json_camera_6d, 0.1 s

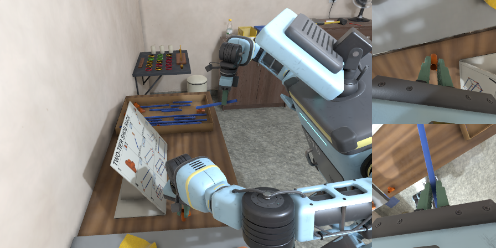R 165 -98 1025, -2 84 55, 28 -52 81, 11. L -11 305 825, 3 84 55, -92 -19 34, 15. Base. Camera 770, -3 -83 -55
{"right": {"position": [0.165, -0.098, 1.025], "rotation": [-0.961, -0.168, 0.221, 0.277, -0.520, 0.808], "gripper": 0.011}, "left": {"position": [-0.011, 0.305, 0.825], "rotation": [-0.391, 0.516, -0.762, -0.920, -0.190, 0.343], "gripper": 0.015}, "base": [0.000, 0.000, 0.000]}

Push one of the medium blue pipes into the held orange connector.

{"right": {"position": [0.181, -0.064, 0.989], "rotation": [-0.963, -0.161, 0.215, 0.268, -0.519, 0.812], "gripper": 0.000}, "left": {"position": [-0.010, 0.311, 0.829], "rotation": [-0.394, 0.518, -0.759, -0.919, -0.193, 0.345], "gripper": 0.000}, "base": [0.000, 0.000, 0.000]}
